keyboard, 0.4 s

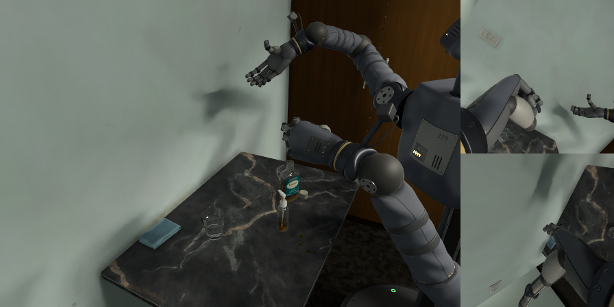R 63 251 1102, -85 0 -52, -33 77 54, 96, tips 15 -37 106, 21 130 107, 4 130 108, -13 131 105, -30 123 85. L 135 290 683, -6 12 99, 95 30 2, 0, tips 21 -44 80, 17 -48 125, 6 -44 75, -10 -40 66, -22 -38 60. Camera 1542, -2 47 88, 100 5 0

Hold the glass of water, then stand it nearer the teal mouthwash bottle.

R> a28 f18 s44 k51 q6 l13
